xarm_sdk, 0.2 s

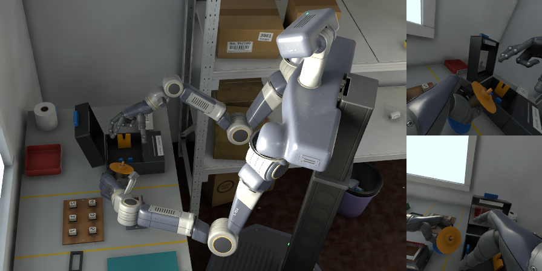R 576 100 190, 1 50 -87, 95 27 16, 96, tips 15 -10 124, 23 99 126, 6 104 125, -10 40 66, -21 39 59. L 570 194 89, 4 -84 -54, -99 2 -11, 23, tips 16 -28 124, 20 -66 125, 4 -66 125, -12 -66 121, -28 -63 109. Base. Camera 12 1250 1549, 17 -67 -72, -95 -32 7
right.set_servo_cartesian([576.4, 99.7, 189.9, 169.4, -28.0, 110.7])
right.set_gripper_position(850)
right.move_thumb(15.1, -9.7, 123.8)
right.move_index(23.3, 99.0, 126.4)
right.move_middle(6.2, 103.6, 125.3)
right.move_ring(-9.9, 39.8, 66.4)
right.move_little(-21.0, 38.9, 59.4)
left.set_servo_cartesian([570.0, 193.9, 88.7, -169.0, -56.4, -100.2])
left.set_gripper_position(203)
left.move_thumb(15.7, -28.4, 124.1)
left.move_index(20.1, -66.4, 125.2)
left.move_middle(4.2, -66.3, 125.3)
left.move_ring(-12.2, -66.1, 121.5)
left.move_little(-27.6, -62.8, 109.3)
base.move(0.0, 0.0, 0.0)

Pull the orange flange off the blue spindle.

right.set_servo_cartesian([570.2, 141.9, 160.4, 170.0, -31.1, 108.4])
right.move_thumb(15.2, -9.8, 123.4)
right.move_index(23.6, 103.5, 124.7)
right.move_middle(7.0, 103.6, 125.3)
right.move_ring(-10.0, 39.9, 66.6)
right.move_little(-20.6, 38.9, 59.2)
left.set_servo_cartesian([571.2, 194.0, 87.5, -169.1, -56.2, -100.1])
left.set_gripper_position(72)
left.move_thumb(17.0, -60.5, 111.0)
left.move_index(20.3, -47.5, 118.3)
left.move_middle(4.7, -55.8, 121.4)
left.move_ring(-12.6, -62.8, 120.4)
left.move_little(-27.5, -63.2, 109.3)
base.move(0.0, 0.1, 0.0)
